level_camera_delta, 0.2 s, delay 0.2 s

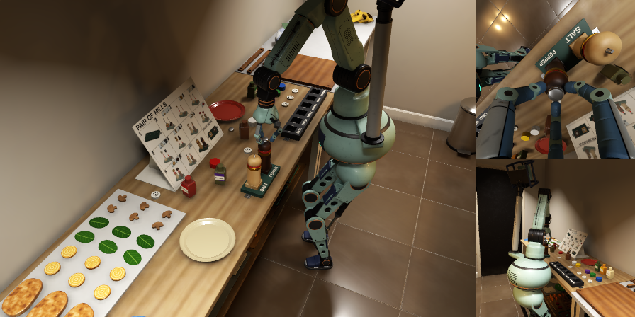R 95 917 1263, 1 100 -1, -99 1 12, 34, tips 0 -25 146, 21 13 147, -22 13 146. Base. Camera 1088, -1 63 78, 100 1 0

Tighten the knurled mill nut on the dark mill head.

R500500500500396500501t500500500i500500499m500500500 B500500500
